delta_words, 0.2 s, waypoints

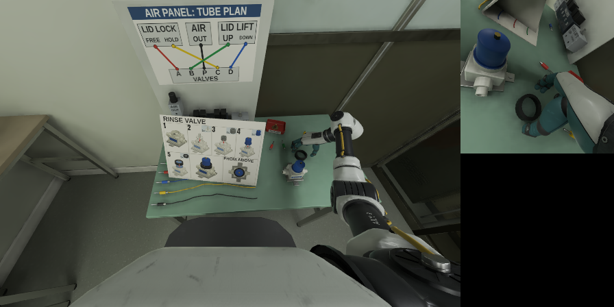R 368 645 445, 1 100 0, -93 1 37, 77, tips 15 0 124, 24 92 126, 6 93 126, -10 40 66, -21 39 59. Base. Camera 1533, 0 83 56, 100 0 0

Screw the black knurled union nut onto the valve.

R down 15 near 1 tipleft 1 close 22t500512500i500489500m500488500r500500500l500500500 B500500500
